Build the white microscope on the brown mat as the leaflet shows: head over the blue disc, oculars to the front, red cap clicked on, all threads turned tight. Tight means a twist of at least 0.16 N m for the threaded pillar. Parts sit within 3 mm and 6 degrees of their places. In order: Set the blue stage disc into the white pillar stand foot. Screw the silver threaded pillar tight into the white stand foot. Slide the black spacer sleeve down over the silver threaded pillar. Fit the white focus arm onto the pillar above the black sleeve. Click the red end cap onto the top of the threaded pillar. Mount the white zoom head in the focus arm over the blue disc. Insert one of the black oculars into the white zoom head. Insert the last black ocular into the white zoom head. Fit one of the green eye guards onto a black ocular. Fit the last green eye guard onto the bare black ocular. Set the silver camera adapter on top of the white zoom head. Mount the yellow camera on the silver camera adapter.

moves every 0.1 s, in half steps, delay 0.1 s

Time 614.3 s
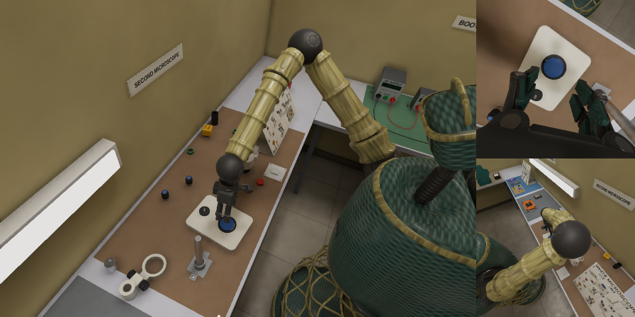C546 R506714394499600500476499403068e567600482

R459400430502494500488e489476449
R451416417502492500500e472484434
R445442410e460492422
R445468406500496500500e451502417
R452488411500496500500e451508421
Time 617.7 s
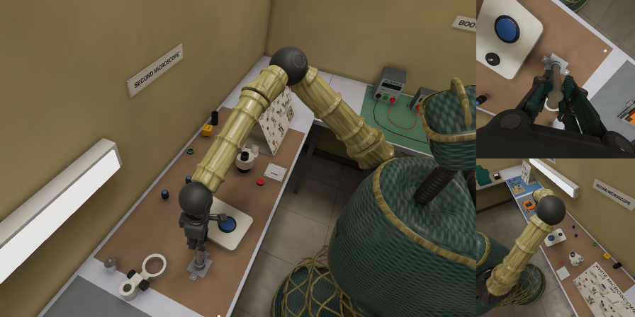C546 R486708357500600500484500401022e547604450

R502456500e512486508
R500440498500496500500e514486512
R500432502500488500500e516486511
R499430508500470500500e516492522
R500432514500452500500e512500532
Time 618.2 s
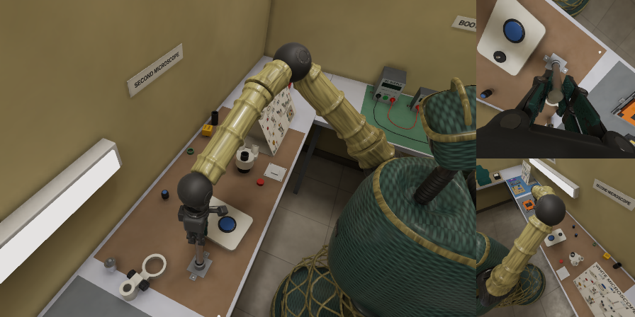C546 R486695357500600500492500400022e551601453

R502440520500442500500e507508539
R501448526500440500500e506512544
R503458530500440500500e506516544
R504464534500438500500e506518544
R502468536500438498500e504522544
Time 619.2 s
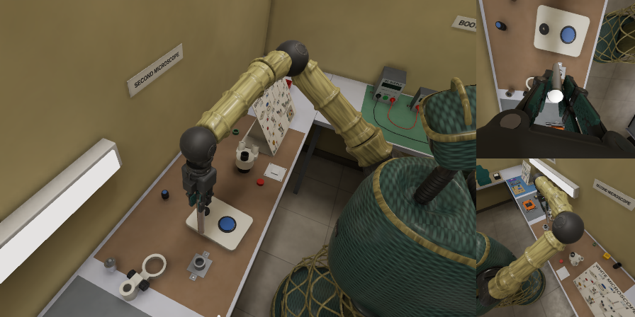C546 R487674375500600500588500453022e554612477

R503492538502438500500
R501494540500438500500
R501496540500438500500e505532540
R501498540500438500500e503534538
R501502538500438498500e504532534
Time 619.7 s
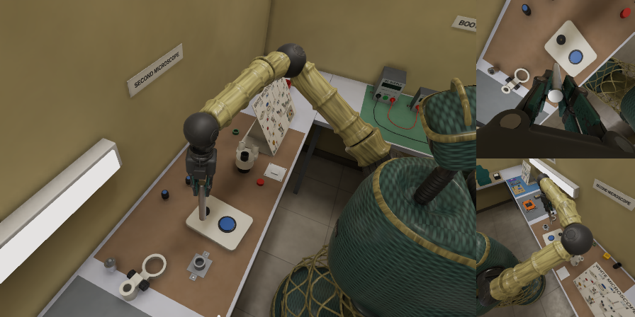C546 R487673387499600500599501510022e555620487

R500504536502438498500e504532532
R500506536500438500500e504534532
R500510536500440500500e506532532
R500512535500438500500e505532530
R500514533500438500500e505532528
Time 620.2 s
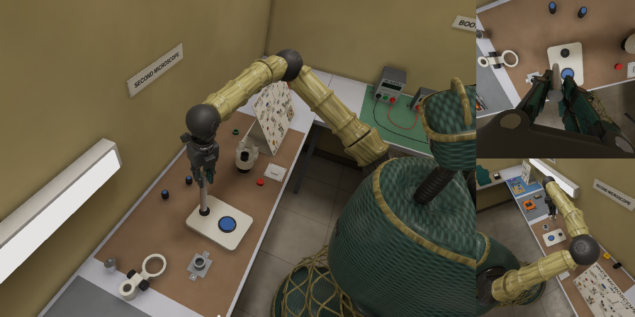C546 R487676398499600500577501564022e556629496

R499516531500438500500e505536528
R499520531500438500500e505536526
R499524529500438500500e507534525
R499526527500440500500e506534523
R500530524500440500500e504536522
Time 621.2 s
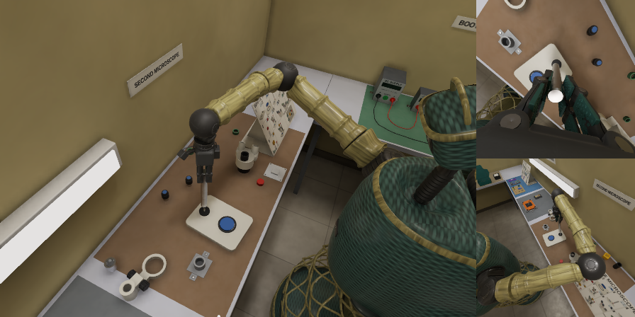C546 R486692411499600499480500598022e558647507

R500506500498492500500
hold
hold
hold
hold
R498512502502500498500e496512501
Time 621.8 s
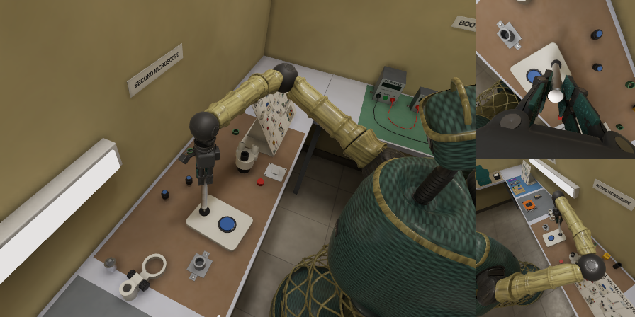C546 R486693411499600499475501597022e559648508

R496526503e491518497
R496526501e494516499
R500516498
R504512497500500500500
R502510500
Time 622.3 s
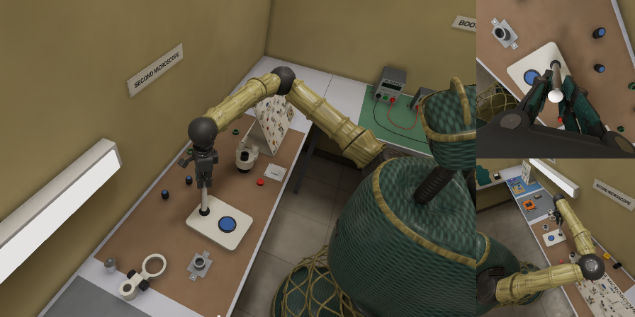C546 R485699412500600499475501597022e557652508

R500506500
hold
hold
R500500500500542500500e502494500
R500500500500586500500
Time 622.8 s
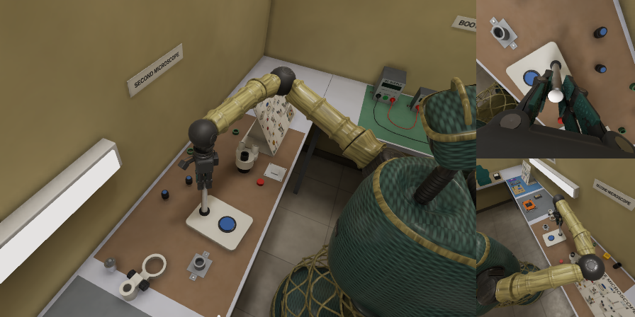C546 R485700412500600499488501599022e557651508

R500500500500600500500e506478497
R500500500500600500500
R500500500500602500500e506480499
R500500500500602500500
R500500500500600500500e506478497
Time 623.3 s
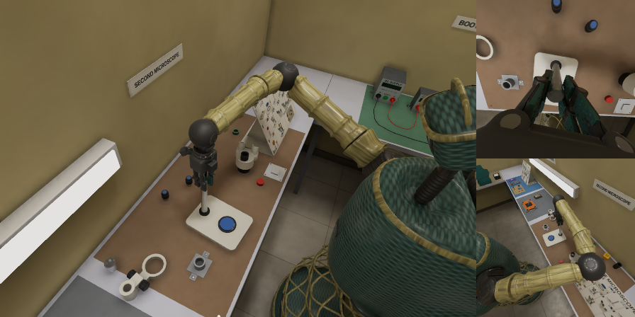C546 R485700411500600499575501566022e559644507

R500500500500600500500
R500500500500602500500e505474493
R500500500502602500500e505478495
R500500500502602500500
R500500500500600500500e507472493
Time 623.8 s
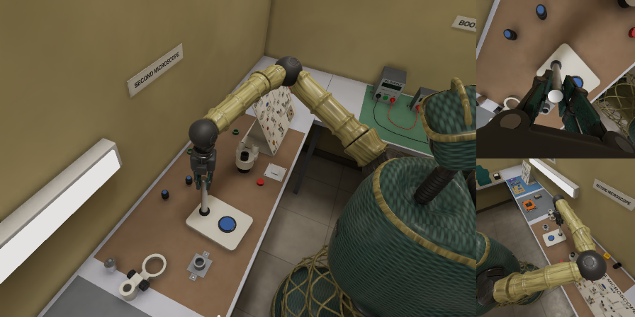C546 R485700411499600499597500475022e561637506

R500500502500600500500
R500500502500602500500e504472489
R500500502502602500500
R498500502502600500500e506470489
R500500502502600500500
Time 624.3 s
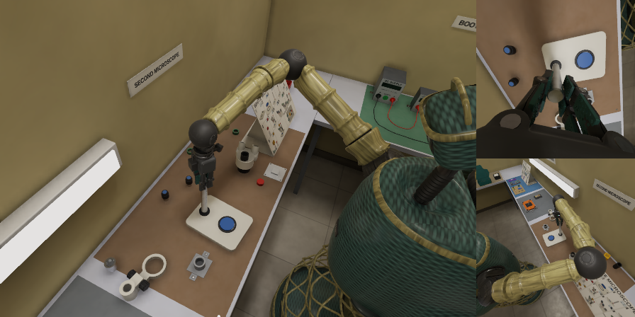C546 R485701411500600500535500406022e563629503

R500500502502602500500e508468486
R500500502502602500500
R500500502502600500500e507466484
R500500502502600500500
R501500504502602500500e509462480
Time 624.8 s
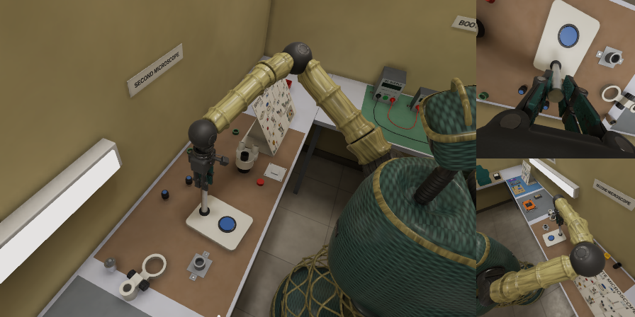C546 R485701411500600499442500418022e565620499

R501500504502602500500
R501500504502602500500e510460476
R501498504502600500500e508462476
R501498504502594500500
R501498504502558500500e507474481
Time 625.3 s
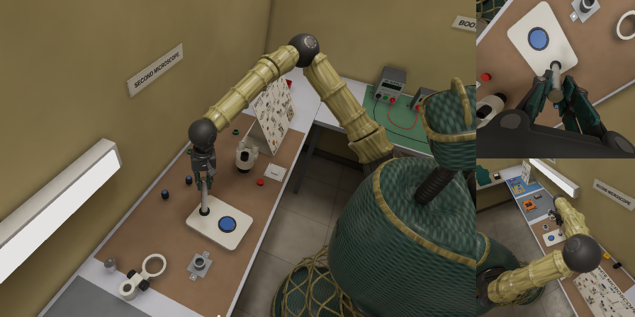C546 R485701411500600499400500500022e568609493

R501498504502520500500
hold
hold
R500496500500500500500
hold
hold
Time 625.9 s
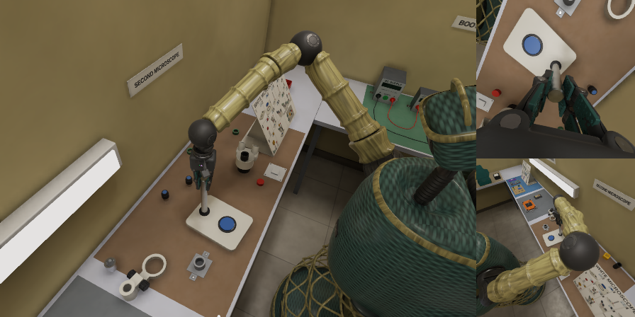C546 R485701411500600499400501510022e568609492

hold
R500496500500500500500
hold
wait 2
R500496500500498500512
R500500500
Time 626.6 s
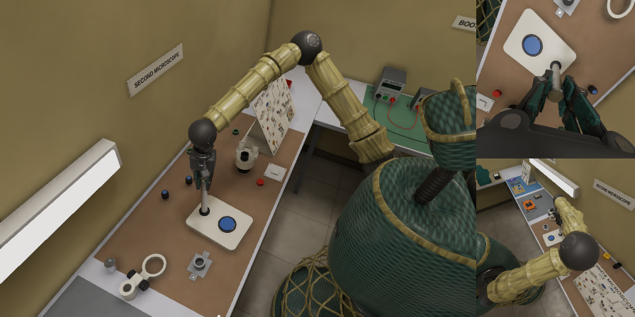C546 R485701411500600499401501510022e568608492

R500502502502498500500
R500502502
R500500500502498500500
hold
hold
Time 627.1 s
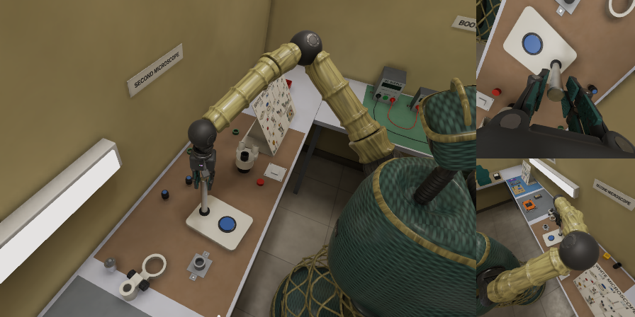C546 R485701412501600500400501509034e568608492

R500498498500472500500
R501498496498430500500e494530521
R502500498498406500500e489544530
R500502500500400500500e488544526
R500500500500400500500e490540522
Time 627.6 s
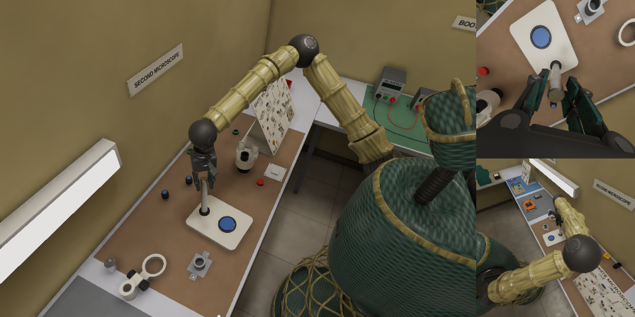C546 R485701411500600500410500456034e566616497

R500500498500400500500e489540520
R500500498500400500500e489538518
R500502500500398500500e491536516
R500500498500398500500e490536514
R502500498502400500500e490534512
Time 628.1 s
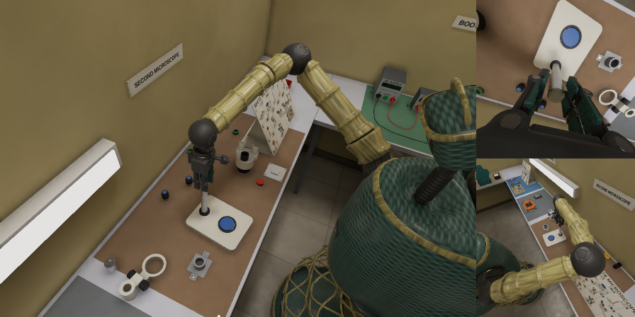C546 R485701411500600499476499403034e564624501

R500500498500400500500
R500502498500398500500e492532512
R500500500500398500500e492536514
R500500500500400500500e492532510
R500500500500400500500e491528506
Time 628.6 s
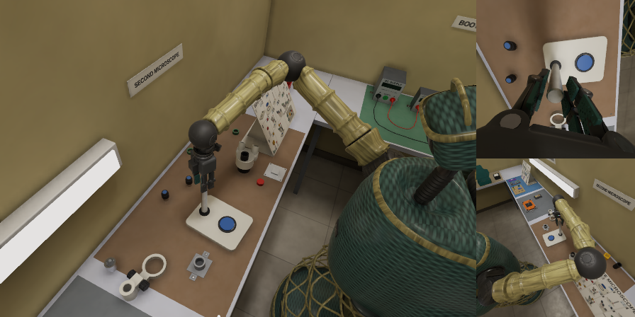C546 R485701411500600499574500432034e561635505

R502500498502398500500e493528507
R502500498500398500500
R500500500500400500500e493526505
R500500498500400500500e491530506
R500502498500400500500e492526503
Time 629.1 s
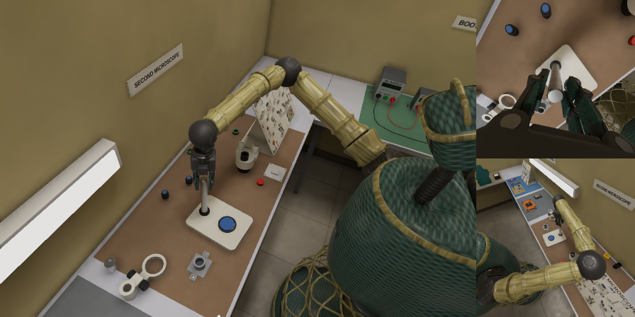C546 R485701411500600500599500513034e560641506

R500500500500398500500e494524503
R502500500502398500500e494522503
R500500500500400500500e492524501
R500500498500400500500e494524503
R500500500500398500500e494522501
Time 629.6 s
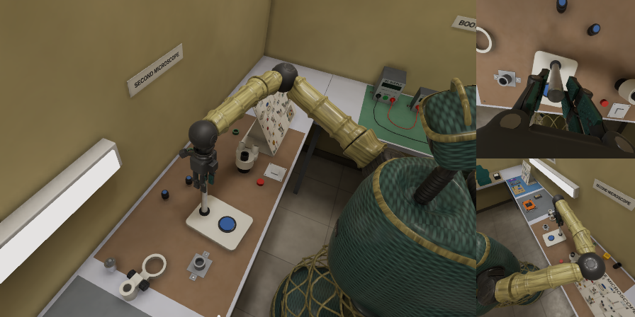C546 R485701411500600500537500593034e558649508

R502500500500398500479e494522501
R500500498500426500500
R500500498500468500500
hold
hold
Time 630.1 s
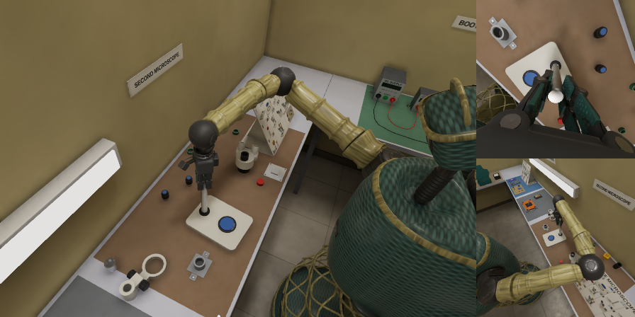C546 R485701411500600500474500597022e557652508

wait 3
R500502498
R500502498500528500500e500498500
R500502498500568500500e502488498
R500502498500594500500e504482497
R500502498500600500500e504482497
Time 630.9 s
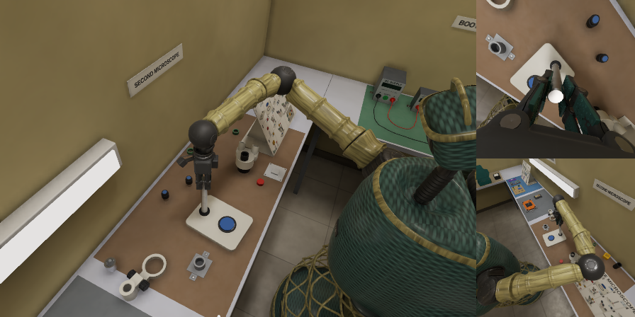C546 R485701411500600500517500599022e558650508

R500502498500600500500
R500502498500600500500e506478497
R500502498500600500500
R500502498500600500500e506478497
R500502498500600500500e503480495
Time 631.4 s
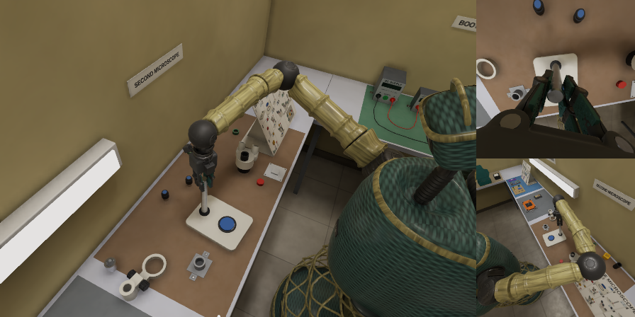C546 R485701411500600500591500542022e559643507

R500502500500602500500e505476495
R500502500500604500500e507474495
R500502500502604500500e507472493
R500502500502604500500e505472491
R500500500500604500500
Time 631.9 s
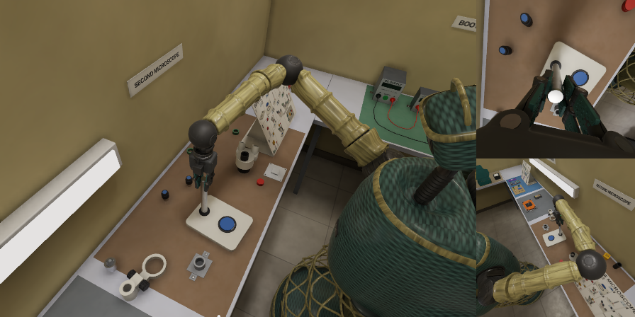C546 R485701411500600500585500447022e561636505

R500500500500604500500e509470492
R500500500500606500500
R500500500500606500500e508468488
R500500500502604500500e506470487
R500500500502604500500e505468485
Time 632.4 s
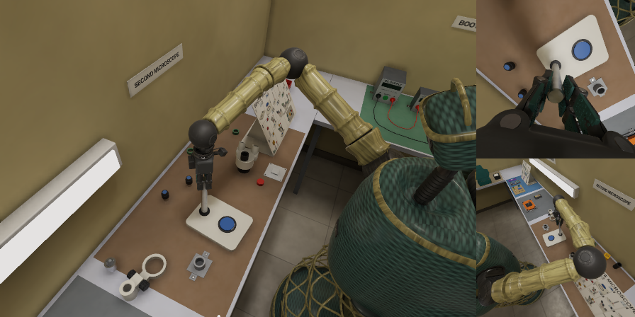C546 R485701411500600499501499400022e563628502

R500500500502604500500
R500500500502604500500e509460482
R500500500502604500500e509464482
R500500500500604500500e511462480
R500500500500604500500e510460478
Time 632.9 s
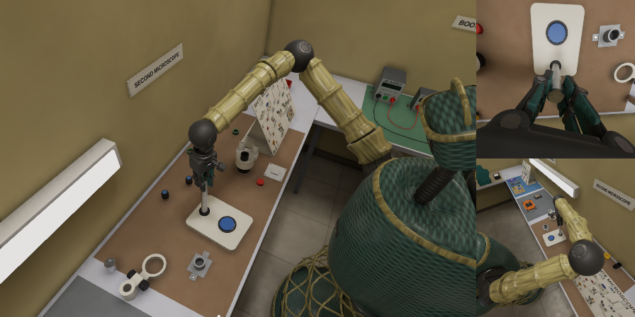C546 R485701411500600499417500445022e566617497

R500500500502606500500e510458474
R500500500502606500500
R500500500500590500500e510460474
R500500500500550500500
R500500502500516500500
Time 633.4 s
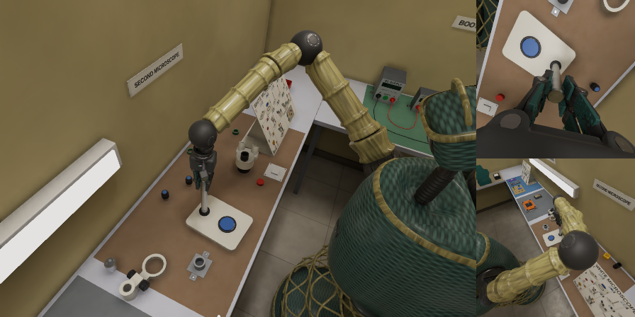C546 R485701411500600499403500524022e568607491

hold
hold
R500498500502500500512
hold
hold
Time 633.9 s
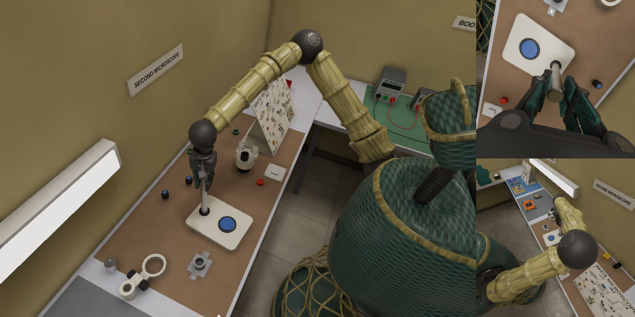C546 R485701411500600500403500525034e568607491

R500500500
hold
hold
R500498498500486500500
R500498498500446500500e493528519
R500500500500410500500
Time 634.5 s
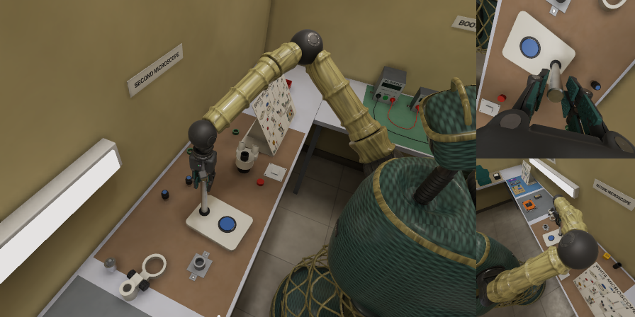C546 R485701411500600500400500507034e567609492

R500502502500398500500e489546530
R502500498500396500500
R500500498500396500500e488542522
R500500498500396500500e487544521
R500502500500396498500e489542518
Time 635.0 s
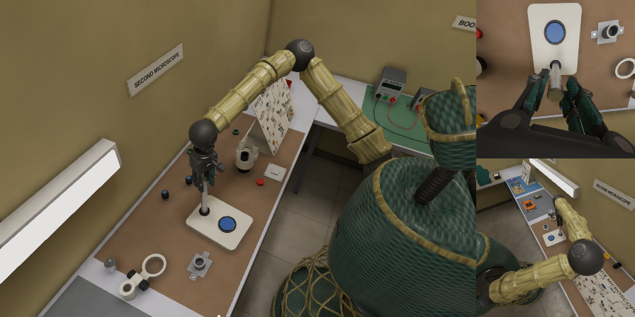C546 R485701411500600500440499420034e565621499

R500502500502396500500e491538516
R502500498500396500500
R502500498500396500500e490536514
R500500498500396500500
R500502500502396500500e489532508
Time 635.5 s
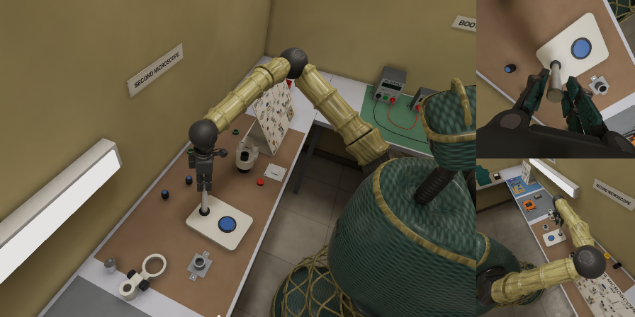C546 R485701411500600500535500406034e562631503

R500500498502396500500
R500500498500396500500e492532510
R500500500500396498500e492534510
R500502500500396498500e494532509
R500500498500396500500e493530507
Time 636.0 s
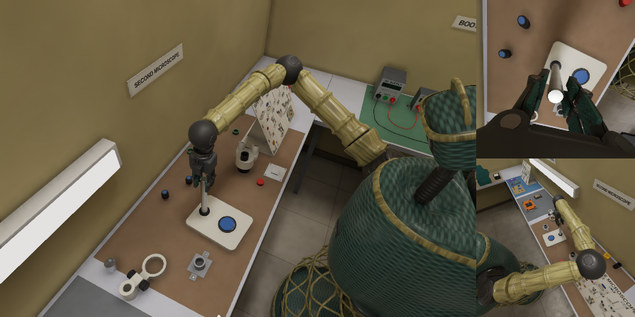C546 R485701411500600500598500479034e560639506

R502500498500396500500
R502500500500398500500e495524505
R500500500500400500500e493528505
R500500498500400500500e492526503
R500500498500400500500
